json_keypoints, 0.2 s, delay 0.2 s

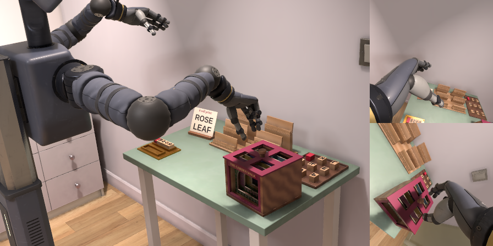R 449 -462 228, 10 -40 -91, 97 24 0, 55, tips 15 12 125, 24 82 126, 6 82 125, -10 40 62, -22 40 56. L 506 29 479, 44 -65 -62, -87 -49 -10, 96, tips 15 12 123, 21 -106 124, 4 -106 125, -13 -107 122, -28 -104 102. Base. Camera -427 -1328 765, 55 74 -38, 78 -62 -8
{"right": {"points": [437.1, -414.1, 337.8, 411.9, -470.6, 228.3, 485.2, -452.7, 228.2], "thumb": [14.8, 11.5, 124.6], "index": [23.5, 82.2, 125.5], "middle": [6.0, 81.7, 125.3], "ring": [-10.0, 40.0, 62.0], "little": [-21.7, 39.6, 55.8]}, "left": {"points": [453.6, 106.8, 554.4, 455.7, 1.0, 473.4, 556.4, 57.4, 485.4], "thumb": [15.0, 12.0, 123.1], "index": [21.1, -105.7, 124.2], "middle": [4.0, -106.2, 125.3], "ring": [-12.6, -106.9, 121.5], "little": [-28.2, -104.4, 102.2]}, "base": [0.0, 0.0, 0.000]}

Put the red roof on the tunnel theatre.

{"right": {"points": [392.0, -390.8, 382.5, 365.3, -447.5, 273.0, 440.7, -429.2, 272.6], "thumb": [14.9, 10.2, 124.6], "index": [23.5, 83.2, 125.5], "middle": [6.0, 82.5, 125.2], "ring": [-9.9, 40.0, 64.8], "little": [-21.5, 40.0, 58.3]}, "left": {"points": [453.2, 107.1, 554.5, 455.4, 1.2, 473.6, 556.0, 57.6, 485.6]}, "base": [-0.2, 0.0, 0.000]}
